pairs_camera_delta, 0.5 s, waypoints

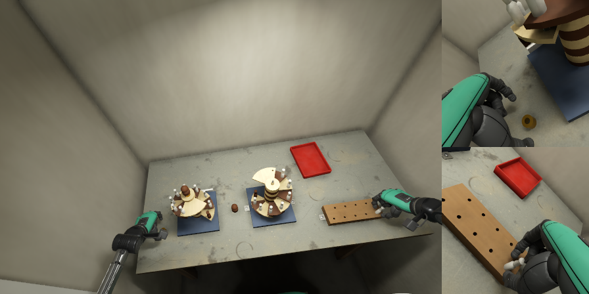R 581 232 795, 8 63 77, -37 -70 61, 12, tips 15 28 124, 15 65 125, 7 44 75, -10 40 66, -21 39 59. L -241 320 860, 17 60 78, 11 78 -62, 42, tips 16 -8 124, 15 -85 125, 6 -44 74, -10 -40 66, -22 -39 59. Base. Camera 1741, -12 -61 -79

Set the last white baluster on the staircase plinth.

R: position x=+0 y=+0 z=+0 rotation rx=+0.1 ry=+0.0 rz=+0.0 grip=-5 thumb thumb_x=+0 thumb_y=+4 thumb_z=+0 index index_x=+0 index_y=-4 index_z=+0 middle middle_x=+0 middle_y=-1 middle_z=-1 ring ring_x=+0 ring_y=+0 ring_z=-1 little little_x=+0 little_y=+0 little_z=+0 | L: position x=+0 y=+0 z=+0 grip=+1 thumb thumb_x=+0 thumb_y=+0 thumb_z=+0 index index_x=-1 index_y=+0 index_z=+0 middle middle_x=+0 middle_y=+0 middle_z=+0 ring ring_x=+0 ring_y=+0 ring_z=+0 little little_x=+0 little_y=+0 little_z=+0 | base forward=+0 left=+0 turn_left=+0.0
